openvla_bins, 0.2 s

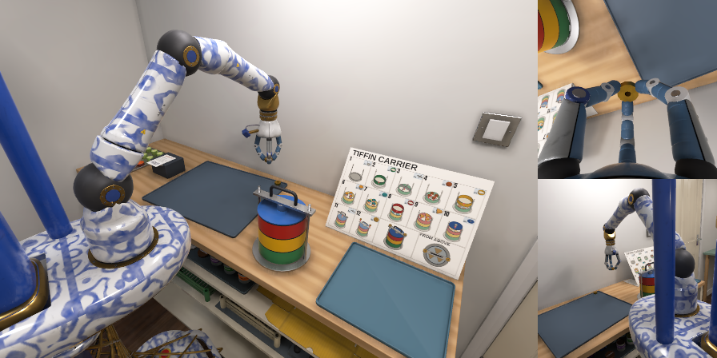R 0 -78 994, 1 86 51, -5 -51 86, 23, tips 0 -19 147, 18 10 146, -17 10 147. Base. Camera 648, 0 -87 -50

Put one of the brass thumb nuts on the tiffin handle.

124 134 89 128 108 116 15 128 128 128 128 128 128 128 128 128 128 128 128
